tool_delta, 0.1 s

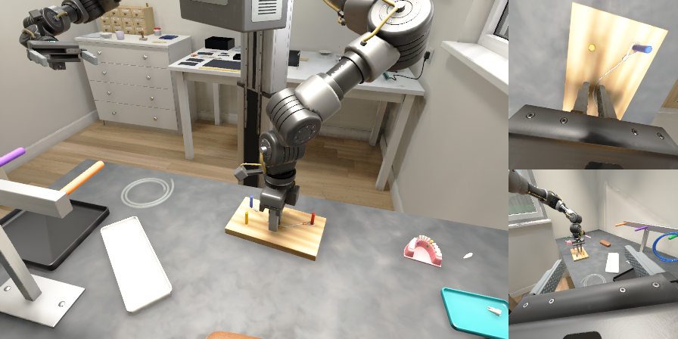R -475 204 799, 75 7 -66, -65 -14 -75, 110. L 62 496 519, 0 100 0, 37 0 93, 16. Camera 527, 1 55 83, 100 -3 0

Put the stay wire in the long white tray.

L500500502
